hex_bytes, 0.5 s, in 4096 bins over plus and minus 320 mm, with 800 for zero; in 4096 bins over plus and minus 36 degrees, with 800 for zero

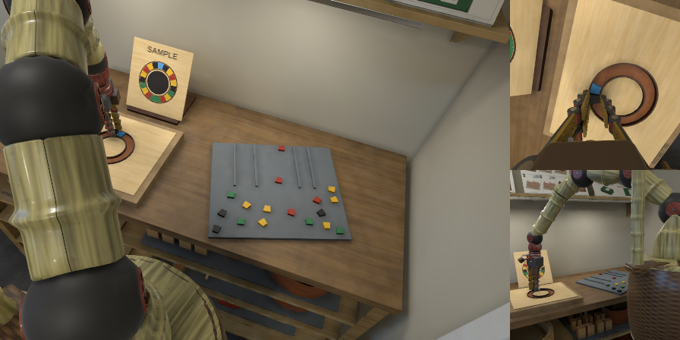R -371 824 821, -2 99 10, 5 10 -99, 21. Base. Camera 1768, 9 76 64, 99 -11 0

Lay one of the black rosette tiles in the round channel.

80B7ED8106E880C83EDEB800800800
